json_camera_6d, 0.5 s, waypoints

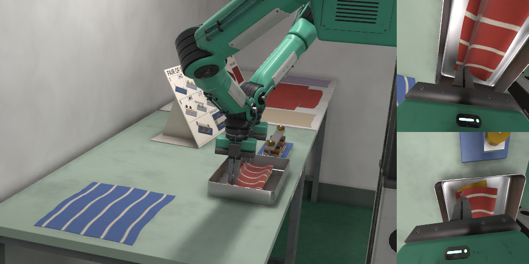R 154 83 1890, -5 94 34, 98 11 -17, 2. L 99 134 1701, -7 97 23, 98 11 -16, 2. Base. Camera 614, 6 -96 -26
{"right": {"position": [0.154, 0.083, 1.890], "rotation": [0.195, -0.329, 0.924, 0.980, 0.110, -0.168], "gripper": 0.002}, "left": {"position": [0.099, 0.134, 1.701], "rotation": [0.179, -0.210, 0.961, 0.981, 0.111, -0.158], "gripper": 0.002}, "base": [0.000, 0.000, 0.000]}

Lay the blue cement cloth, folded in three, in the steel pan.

{"right": {"position": [0.150, 0.082, 1.894], "rotation": [0.195, -0.337, 0.921, 0.980, 0.111, -0.167], "gripper": 0.013}, "left": {"position": [0.093, 0.135, 1.700], "rotation": [0.175, -0.202, 0.964, 0.982, 0.114, -0.154], "gripper": 0.017}, "base": [0.000, 0.000, 0.000]}
